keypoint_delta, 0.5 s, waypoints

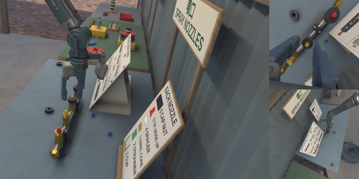R -149 530 831, 1 100 0, 91 -1 42, 44. Base. Camera 1460, 8 48 87, 99 -16 0

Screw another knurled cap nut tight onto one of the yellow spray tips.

R489513503538499496460499513 B500500500
